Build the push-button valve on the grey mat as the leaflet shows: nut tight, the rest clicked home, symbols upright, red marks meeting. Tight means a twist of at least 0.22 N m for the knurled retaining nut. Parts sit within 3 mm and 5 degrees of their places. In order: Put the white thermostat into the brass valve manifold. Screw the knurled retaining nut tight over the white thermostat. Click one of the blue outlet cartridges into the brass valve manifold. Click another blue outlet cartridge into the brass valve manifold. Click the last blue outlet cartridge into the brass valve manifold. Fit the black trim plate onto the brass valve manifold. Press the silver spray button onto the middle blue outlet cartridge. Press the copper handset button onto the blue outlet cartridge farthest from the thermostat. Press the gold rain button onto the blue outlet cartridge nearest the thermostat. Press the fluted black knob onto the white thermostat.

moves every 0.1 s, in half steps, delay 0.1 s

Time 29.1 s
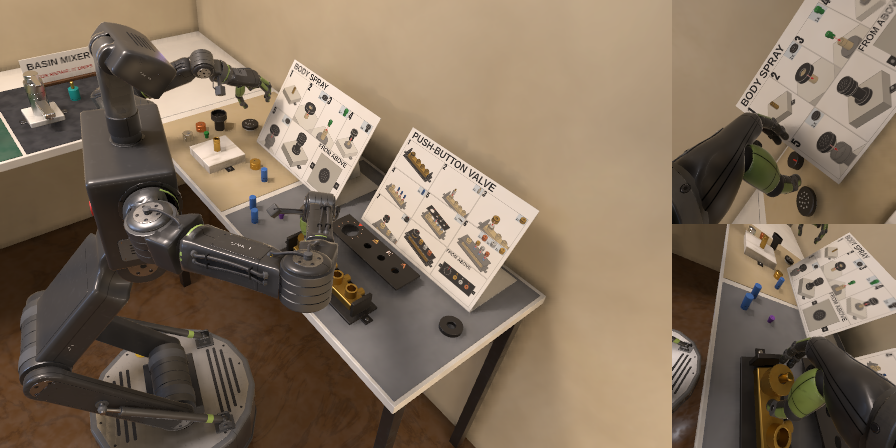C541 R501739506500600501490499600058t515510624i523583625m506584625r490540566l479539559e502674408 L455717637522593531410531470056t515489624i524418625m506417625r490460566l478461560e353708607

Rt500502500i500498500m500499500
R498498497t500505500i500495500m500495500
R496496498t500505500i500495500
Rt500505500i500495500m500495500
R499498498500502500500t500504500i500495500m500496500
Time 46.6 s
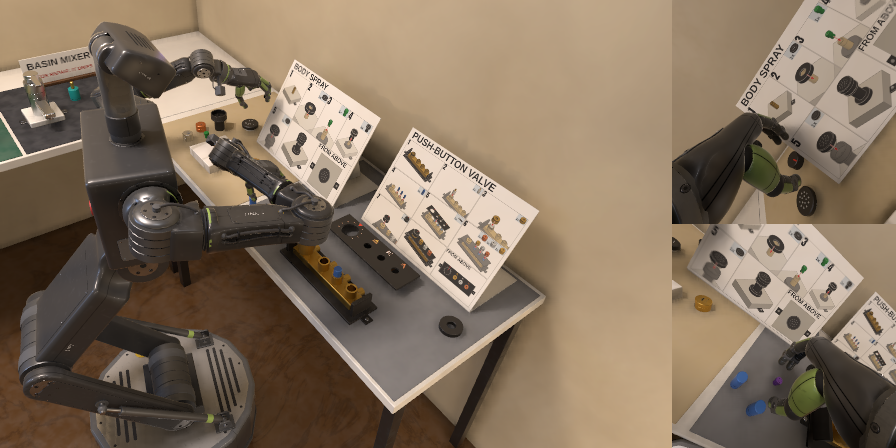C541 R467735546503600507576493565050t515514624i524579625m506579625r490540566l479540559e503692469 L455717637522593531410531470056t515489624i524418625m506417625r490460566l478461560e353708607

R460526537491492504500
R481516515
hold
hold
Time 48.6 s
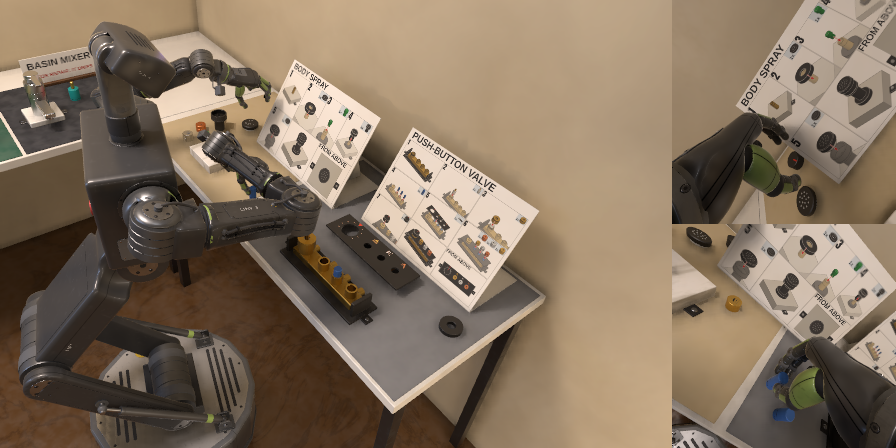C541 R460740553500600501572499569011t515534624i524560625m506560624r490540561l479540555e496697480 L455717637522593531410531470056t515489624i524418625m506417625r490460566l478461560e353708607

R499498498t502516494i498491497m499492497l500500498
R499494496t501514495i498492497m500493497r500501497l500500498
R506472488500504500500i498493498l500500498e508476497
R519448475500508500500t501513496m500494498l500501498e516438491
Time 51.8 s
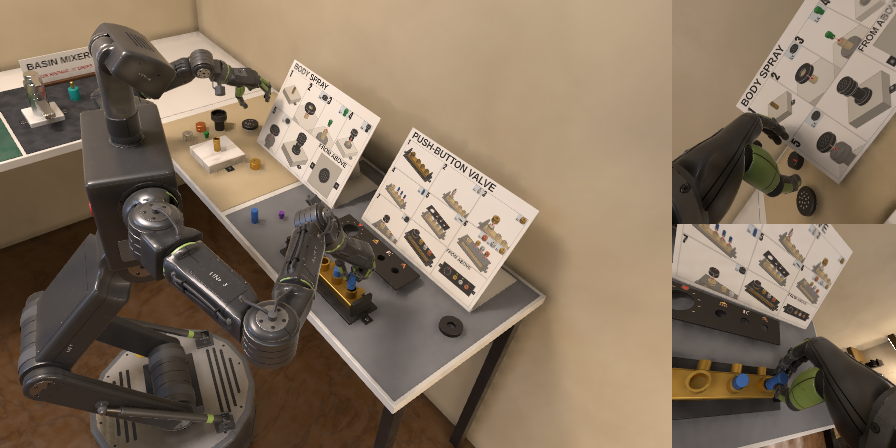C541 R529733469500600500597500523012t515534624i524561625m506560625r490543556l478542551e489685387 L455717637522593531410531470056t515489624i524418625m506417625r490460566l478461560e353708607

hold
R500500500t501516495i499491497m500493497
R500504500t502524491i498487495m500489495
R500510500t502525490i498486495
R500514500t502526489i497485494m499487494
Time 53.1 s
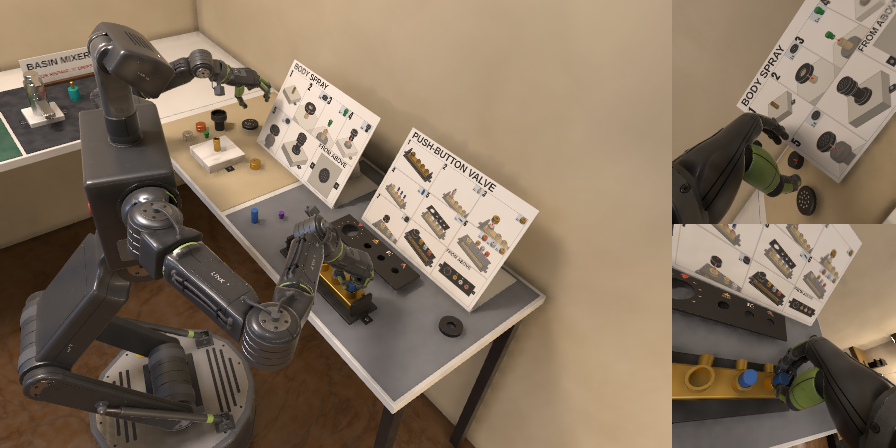C541 R529741470501600501597499523010t514534624i524559625m506559624r490543556l478542551e489687388 L455717637522593531410531470056t515489624i524418625m506417625r490460566l478461560e353708607

hold
R500508500t503523492i497489496m500489496
R500500500
R500498500t503522492
R500496500t503521492m499490495
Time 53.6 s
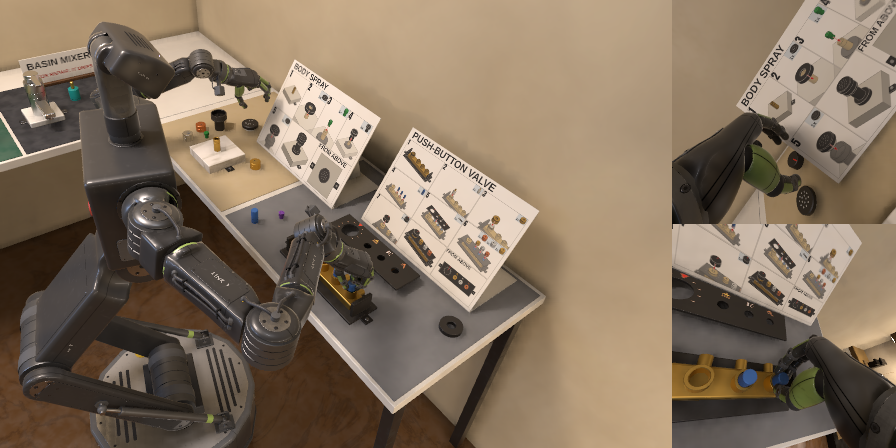C541 R529740469501600500597499523011t514534624i524559625m506560625r490543556l478542551e489687388 L455717637522593531410531470056t515489624i524418625m506417625r490460566l478461560e353708607

Ri498490496
Rt503520493m499491496
Rt504519493
hold
Rt503515495i498493497m500493497
Rt501505499i499498499m500498499
R499500498t500499500i500501500m500501500
Rt500497500i500503500m500503500
Rt500495500i500505500m500505500
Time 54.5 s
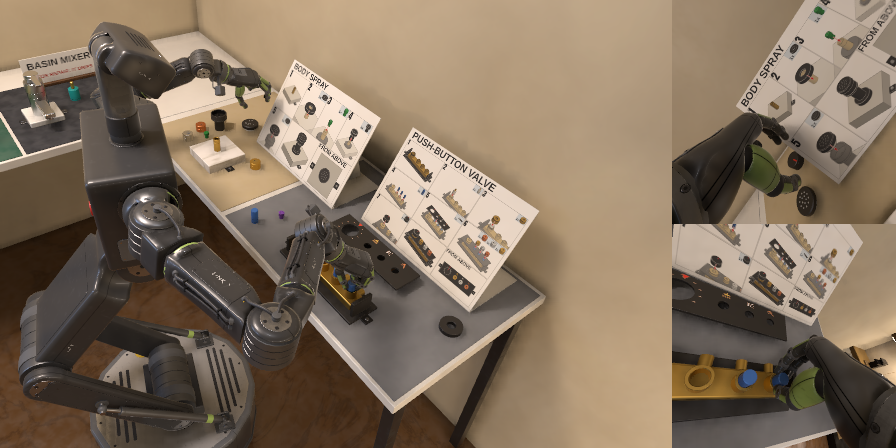C541 R529740470500600501597500523013t514532624i524560625m505560625r490543556l478542551e489687388 L455717637522593531410531470056t515489624i524418625m506417625r490460566l478461560e353708607

R500498500t501483500i501514500m500518500r500498504l500499502
R500492500t501483500i500517500m501518500r500499503l500498505
R499468498t501488500m501513500r500498507l500499504
R495444503502498499500i499506500m501504500r500500504
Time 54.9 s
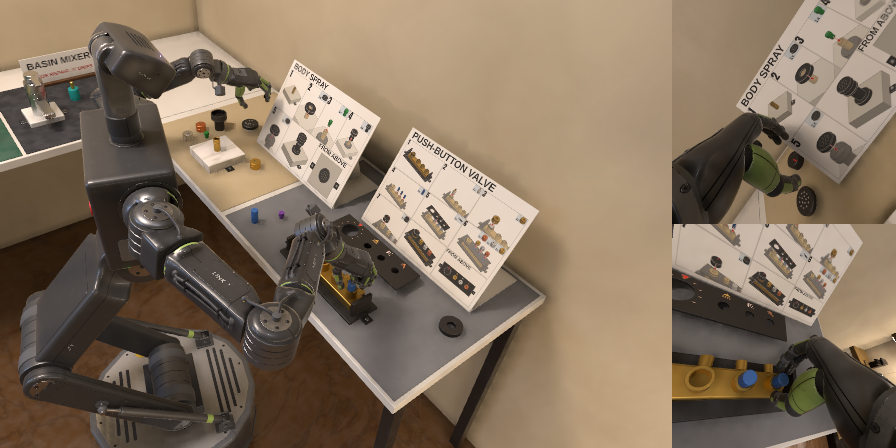C541 R529740470500600501597500523041t514519624i525573625m505575625r490542559l478540553e489686388 L455717637522593531410531470056t515489624i524418625m506417625r490460566l478461560e353708607

R473436535502492496500r500500504l500500502
R449442567501488494500r500500502
R434462587502486496500r500500502e549486568
R427480594502486499500r500500502l501500502e555488583
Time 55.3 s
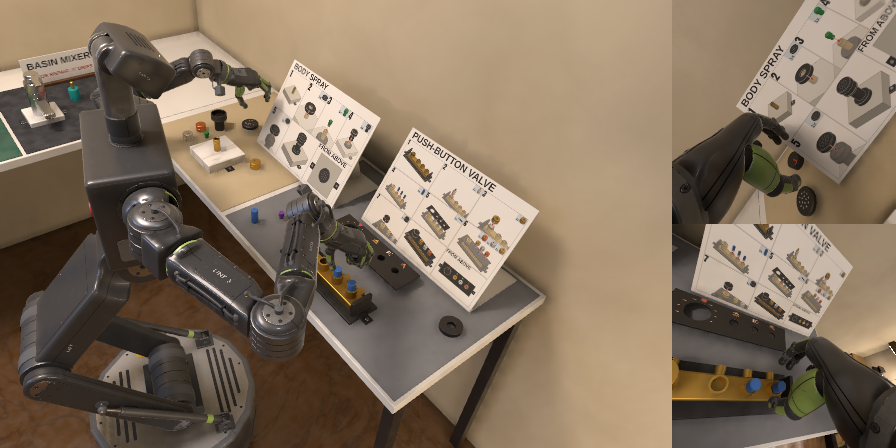C541 R521726479503600502596496529050t515514624i524579625m506580625r490541564l478540557e496683396 L455717637522593531410531470056t515489624i524418625m506417625r490460566l478461560e353708607

R424494594498486504500r500500502
R423502592496486505500r500499501
R420506592498486504500r500499501l500499501
R418512588499486503500e531508622
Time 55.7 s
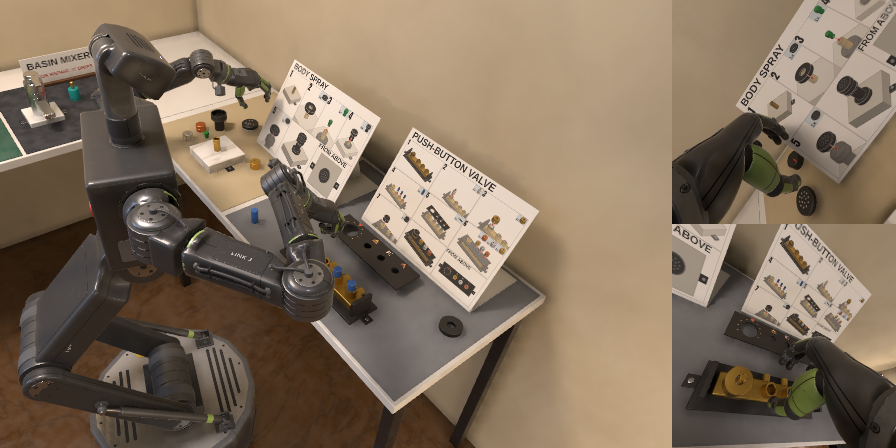C541 R506725498502600501593498538050t515514624i524579625m506579625r490541566l479540559e504682413 L455717637522593531410531470056t515489624i524418625m506417625r490460566l478461560e353708607

R416514587502486499500e522504621
R415516585505486497500
R413522582506486498500
R414522579504486499500
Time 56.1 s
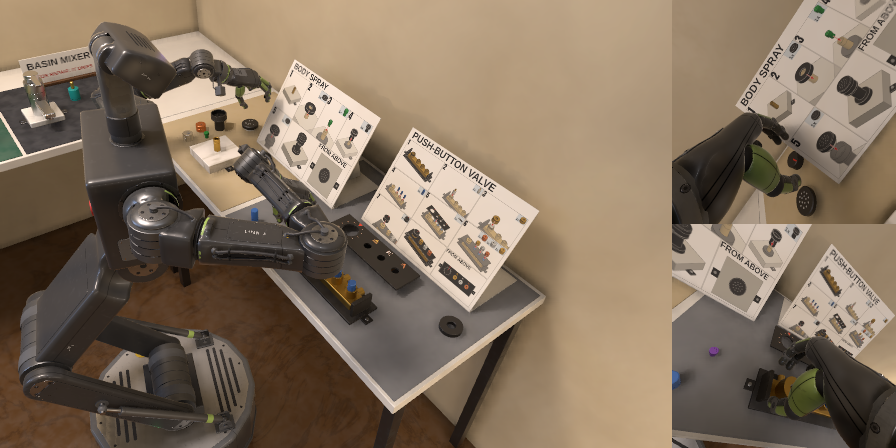C541 R488729517502600502588498547050t515514624i524579625m506579625r490540566l478539559e509684441 L455717637522593531410531470056t515489624i524418625m506417625r490460566l478461560e353708607

R415528578500488500500e478520620
R419532573498488501500e470518611
R437534556497488502500e471520581
R456532535497492502500e478520552
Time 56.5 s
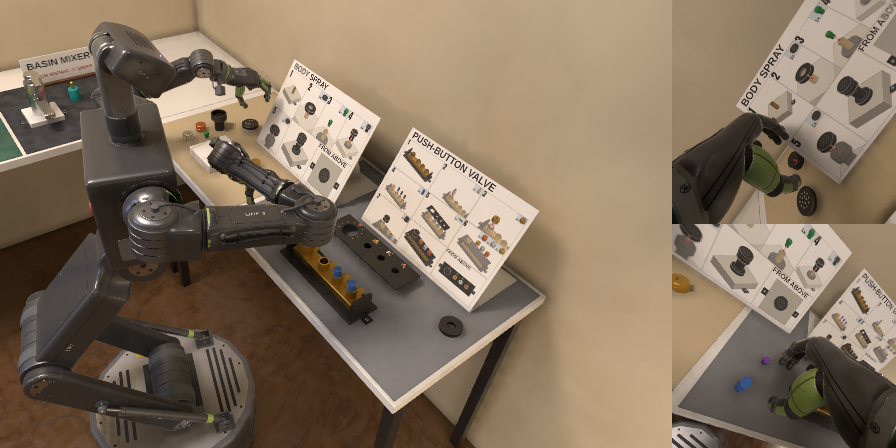C541 R469735534502600502583498556050t515514624i524579625m506579625r490540566l478539559e504689467 L455717637522593531410531470056t515489624i524418625m506417625r490460566l478461560e353708607

R479518515
hold
hold
R501498497
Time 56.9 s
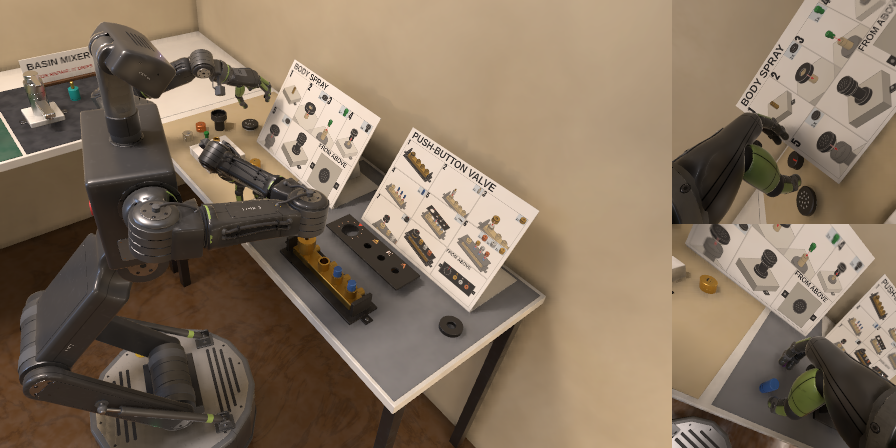C541 R463740539501600500581499559050t515514624i524579625m506579625r490540566l478539559e501692474 L455717637522593531410531470056t515489624i524418625m506417625r490460566l478461560e353708607

R499502498t500506500i500494500m500494500
R499522496t500512500i500488500m500488500
R501538494500498500500t500512500i500488500m500488500
R501534494t500511500i500489500m500488500
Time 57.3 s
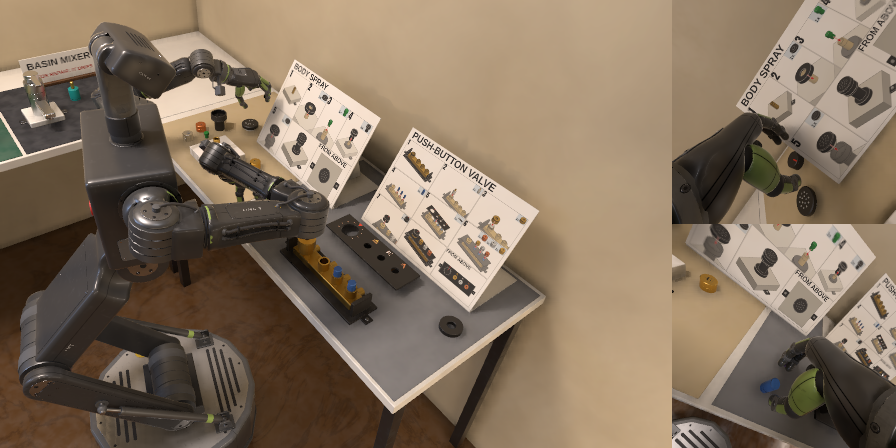C541 R463742539500600501581499559040t515519624i524574625m506574625r490540566l478539559e500693473 L455717637522593531410531470056t515489624i524418625m506417625r490460566l478461560e353708607

R501520497t500510500i500491500m500495500
R501508497t500503500i500496500m500495500
Rt500504500i500496500m500496500
Rt501504498m500497499
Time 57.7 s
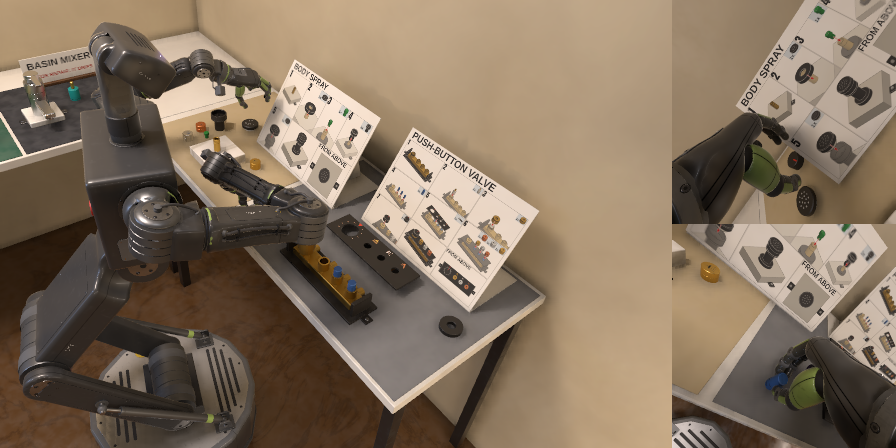C541 R463748539500600500581499559017t515531625i524562625m506564625r490540566l478539559e500696472 L455717637522593531410531470056t515489624i524418625m506417625r490460566l478461560e353708607

Rt502514496i499493498m500494497r500500497l501501498
R499490498t502518494i498492497m499492496
R499478498t501515495m499493497r500500497l501501497
R499464498i498492497r500500497
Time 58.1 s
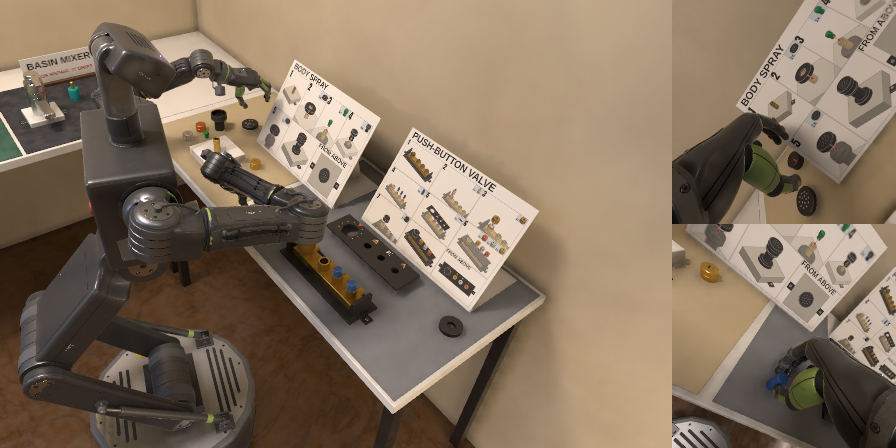C541 R463747539500600500581499559012t515533624i524560625m506561624r490540564l479540558e500696472 L455717637522593531410531470056t515489624i524418625m506417625r490460566l478461560e353708607

R498456497r500500497l500500498e502474506
R498468497r500500497l500500498
Rr500500497l500500498
hold
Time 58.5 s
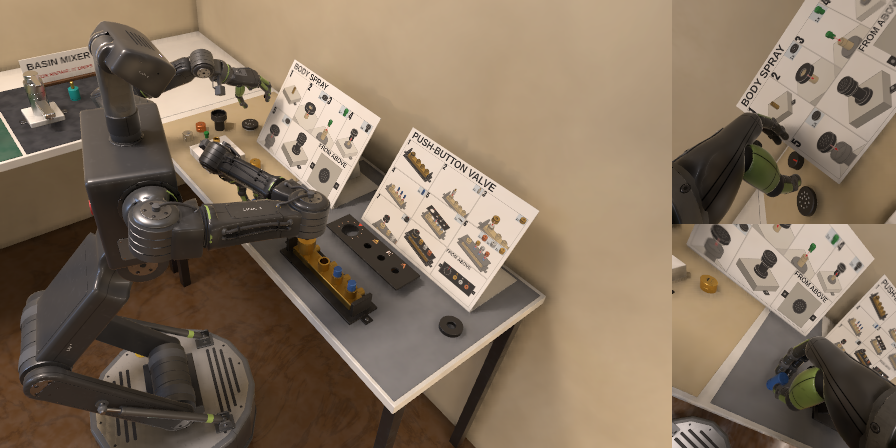C541 R463740539500600501580499559012t515533624i523560625m506560624r490540560l479540555e501692473 L455717637522593531410531470056t515489624i524418625m506417625r490460566l478461560e353708607

Rt501515495i499491497r500501497l500501498
R501494497
R506468491e507474495
R518440480t502516495m500492497r499501499l500501498e513436484
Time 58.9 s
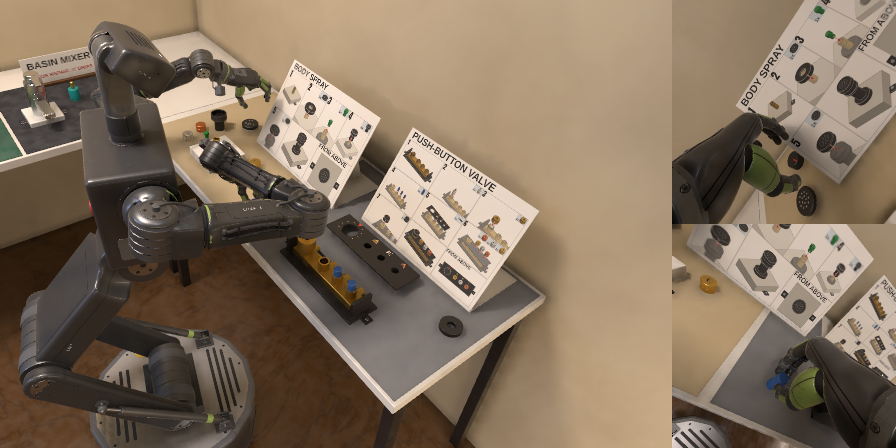C541 R463738538500600500580500559012t514533624i524560625m506560624r490541557l478541553e501692473 L455717637522593531410531470056t515489624i524418625m506417625r490460566l478461560e353708607

R541426457500502500500e527418447
R559424435t502517494i498490497e528414410
R574436420r500501499e526440380
R581450413t501516495i498491497m500493497e518472361
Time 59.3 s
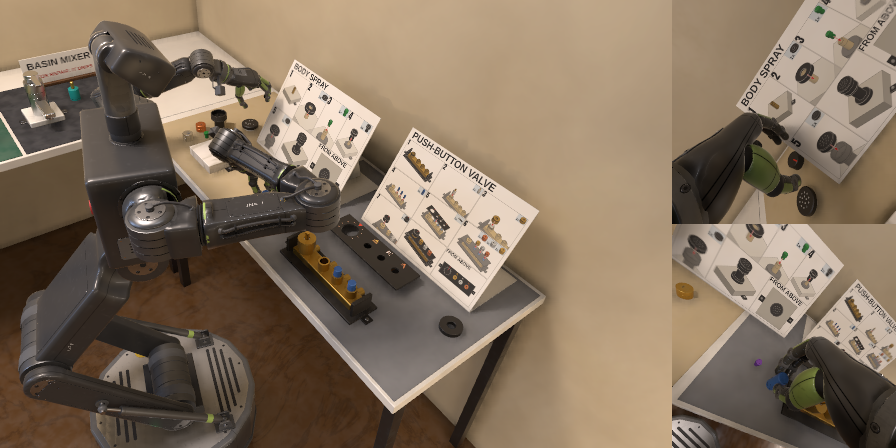C541 R474723528501600501581499559012t515533624i524560625m506560625r490542557l478542551e506675461 L455717637522593531410531470056t515489624i524418625m506417625r490460566l478461560e353708607

R586464409t501515495r500501499e503488357
R587478408t501514496i499492497m500494498e492506350
R587494408t501513496e477526358
R587512408498502501500
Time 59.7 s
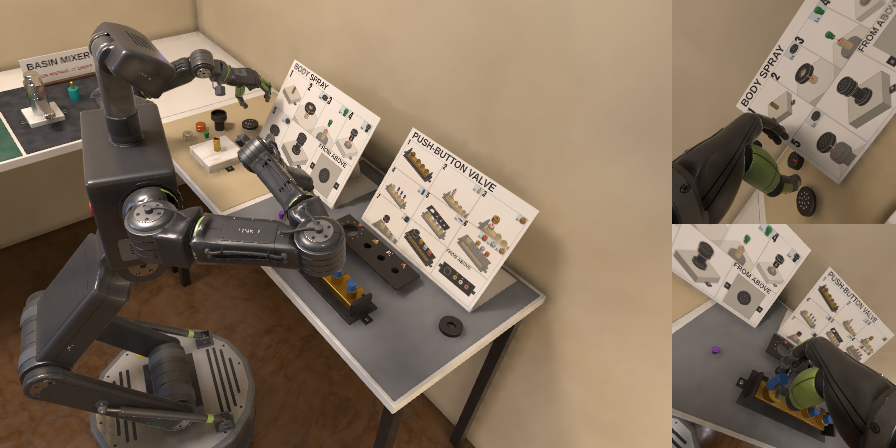C541 R493717509501600501581499559012t514533624i524560625m506560625r490543556l478542551e508673428 L455717637522593531410531470056t515489624i524418625m506417625r490460566l478461560e353708607

R582534414t502512496i499493498
R571556424i499494498m500495498
R545566449t502511497
R522560475
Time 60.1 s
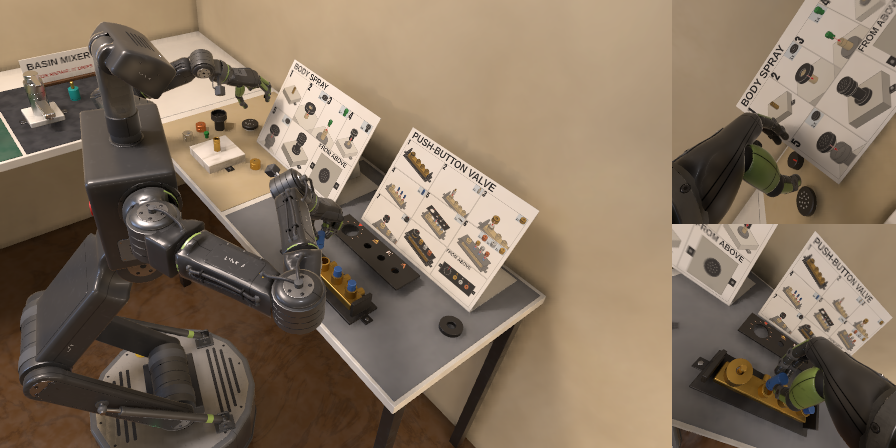C541 R511728492500600501581500558012t514533624i524560625m506560625r490543556l478542551e498683400 L455717637522593531410531470056t515489624i524418625m506417625r490460566l478461560e353708607

R509536492i498494498
Rt501511497
hold
hold
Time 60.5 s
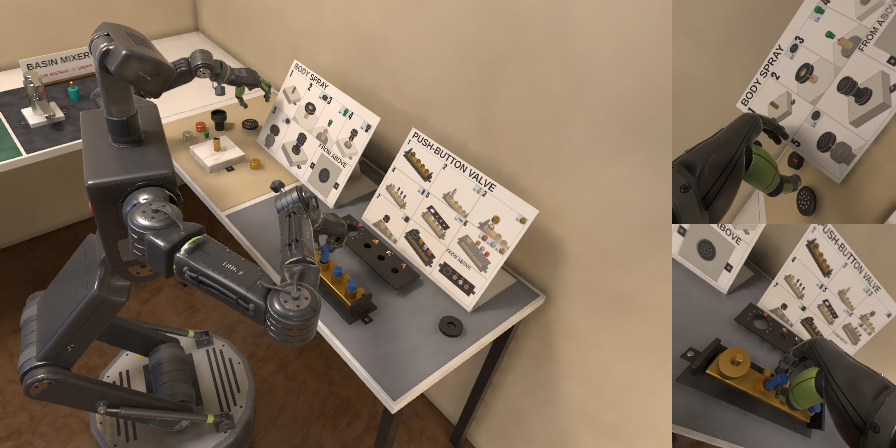C541 R512733491500600500581500558012t514533624i524560625m506560625r490543556l478542551e497685399 L455717637522593531410531470056t515489624i524418625m506417625r490460566l478461560e353708607

R497502499t502514496i499492498m500494498
R497506499t503523491i498488495m500490495r500500501l500500501
R500508500t503527489i498486494m500488494
R500510500i497485494m499487494r500501500
